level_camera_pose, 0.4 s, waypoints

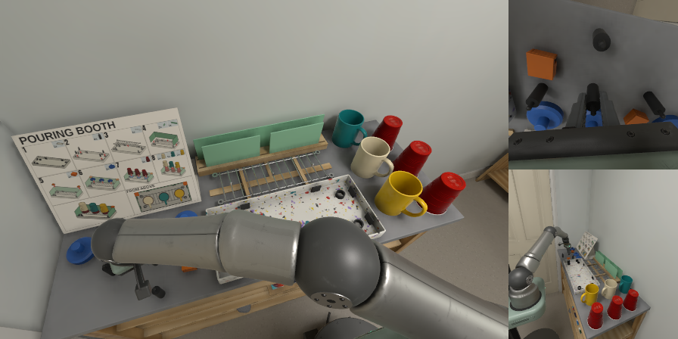R -269 626 209, -11 98 19, -86 0 -52, 19. Base. Camera 682, -1 78 62, 100 1 0
R433657302489598519414500448019 B500500500

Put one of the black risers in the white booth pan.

R471648303482594530415500448016
